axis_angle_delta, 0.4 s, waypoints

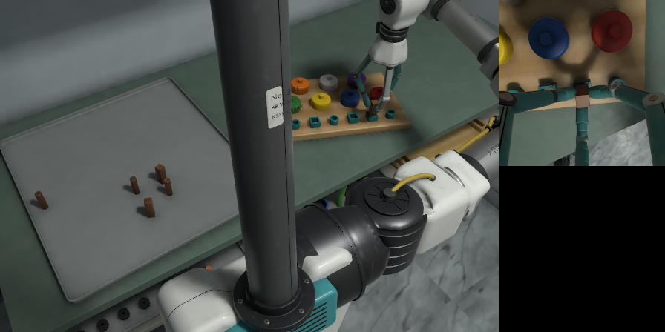R 470 -581 69, 3 -2 -100, -84 -55 -1, 15, tips 0 -14 199, 13 7 199, -10 6 199. Base. Camera -164 134 836, 59 -33 -74, -49 -87 0

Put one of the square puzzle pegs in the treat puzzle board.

position: 0.0 -0.1 -0.4; rotation: 0.74 0.68 0.01 0.6; gripper: 0.0; thumb: 0.0 0.3 -0.1; index: -0.3 -0.3 -0.1; middle: 0.1 -0.1 -0.1
base: 0.0 0.0 0.0
